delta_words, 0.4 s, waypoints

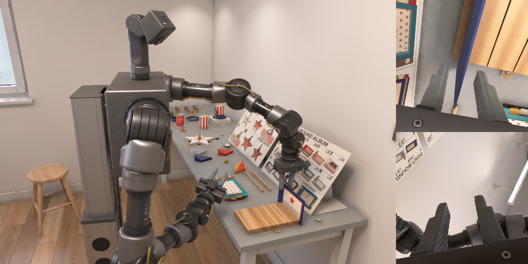R 98 563 1057, 45 -34 83, -89 -25 38, 32. L 372 618 1061, 0 100 0, -96 0 -29, 32. Base. Camera 731, 0 34 94, 100 -1 0

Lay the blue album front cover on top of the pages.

R right 0 L down 2 tipaway 0 close 32 B500500500
